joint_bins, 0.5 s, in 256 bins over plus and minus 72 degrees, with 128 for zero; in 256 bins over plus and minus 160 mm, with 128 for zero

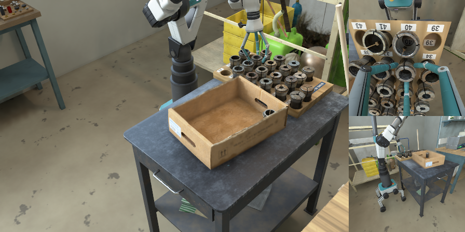R joints 142 -2 -116 129 102 -56 58, 422 108 851, 23 -8 -97, 48 87 4, 51, tips 0 -34 199, 25 14 199, -29 16 199. Torso joints 224. Base. Camera 1325 -1201 1771, -60 50 -62, 68 73 -8

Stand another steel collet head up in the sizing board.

136 143 138 125 144 116 105 92 128 123 128 136 133 128 124 131 128 128 128 128 128
